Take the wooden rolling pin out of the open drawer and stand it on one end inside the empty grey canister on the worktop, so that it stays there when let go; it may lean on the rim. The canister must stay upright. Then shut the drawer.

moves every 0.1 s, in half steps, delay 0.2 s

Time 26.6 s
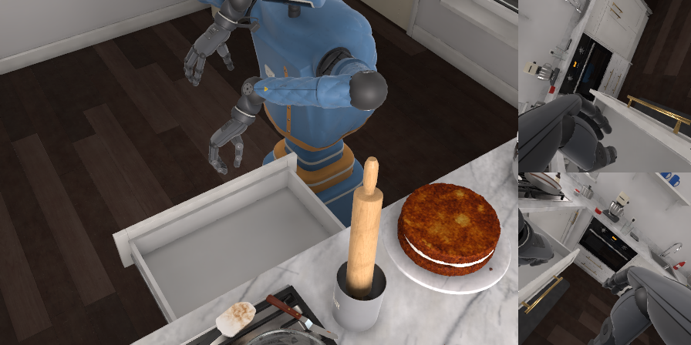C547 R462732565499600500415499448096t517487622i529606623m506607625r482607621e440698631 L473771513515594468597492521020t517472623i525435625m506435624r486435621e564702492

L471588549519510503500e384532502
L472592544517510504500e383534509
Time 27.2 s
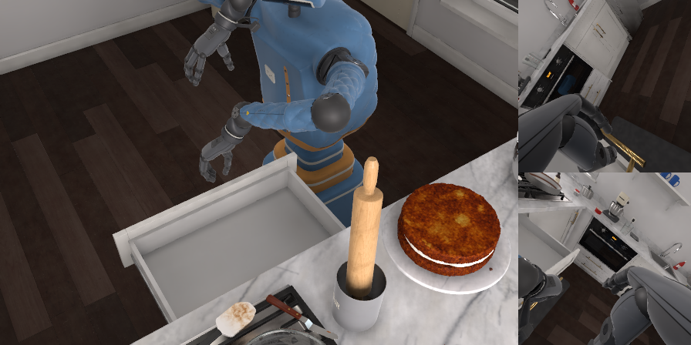C547 R462732565499600500415499448096t517487622i529606623m506607625r482607621e440698630 L463799531511598486599490508020t517472623i525435625m506435624r486435621e544715488

L487576518506504500500
L492556509506502500500e425536528
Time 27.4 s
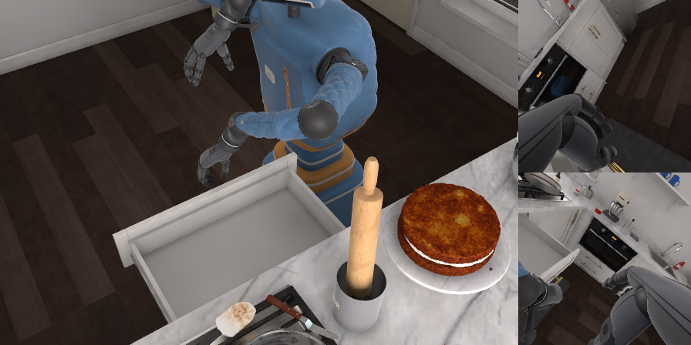C547 R462732565499600500415499448096t517487622i529606623m506607625r482607621e440698630 L461811535511599490599489505020t517472623i525435625m506435624r486435621e534724489

L496532502503502500500e442520524
L500512497
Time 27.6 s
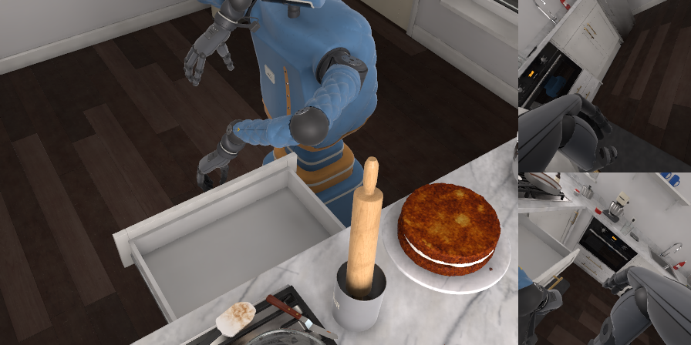C547 R462732565499600500415499448096t517487622i529606623m506607625r482607621e440698630 L460817537512599491599489504020t517472623i525435625m506435624r486435621e532726489

hold
hold
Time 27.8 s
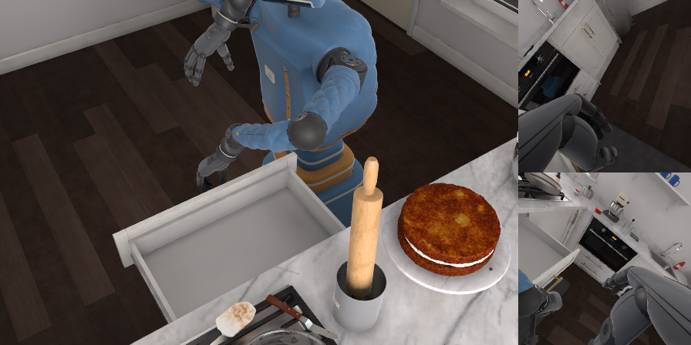C547 R462732565499600500415499448096t517487622i529606623m506607625r482607621e440698630 L459819537512599492599488503020t517472623i525435625m506435624r486435621e530730489

hold
hold
hold
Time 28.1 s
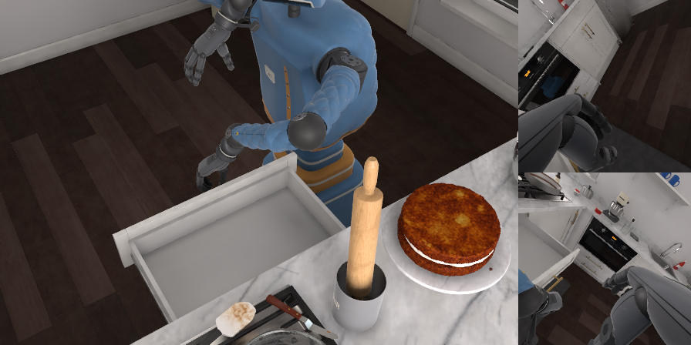C547 R462732565499600500415499448096t517487622i529606623m506607625r482607621e440698630 L459819537512599492599488503020t517472623i525435625m506435624r486435621e530730489

L500502494
hold
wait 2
